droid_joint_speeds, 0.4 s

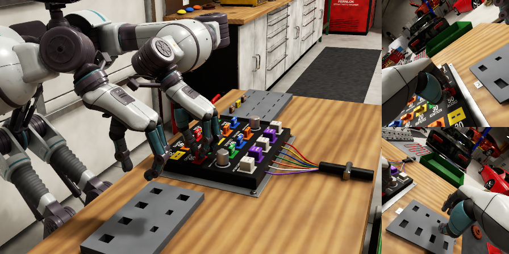R joints 132 66 -79 101 -103 73 -149, 804 -375 143, 0 0 -100, 99 11 0, 37, tips 22 30 153, 33 87 155, 9 86 154. L joints 133 17 -90 100 56 -90 88, 782 -128 66, 6 1 -100, -99 -9 -6, 3, tips 21 -47 153, 33 -70 155, 9 -70 154. Torso joints 271. Base. Camera 1289 -915 525, -51 76 -39, 84 54 -4

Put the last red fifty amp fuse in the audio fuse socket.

[0.00, 0.00, 0.00, -0.01, 0.00, 0.00, -0.01, 0.69, 0.000, 0.000, 0.000, 0.000, 0.000, 0.000, 0.000, 0.000, 0.000, -0.02, 0.00, -0.05, -0.01, -0.03, 0.04, 0.03, 1.00, 0.002, -0.017, -0.013, -0.001, 0.008, -0.005, -0.001, 0.011, -0.006, -0.004, 0.000, 0.000, 0.000]
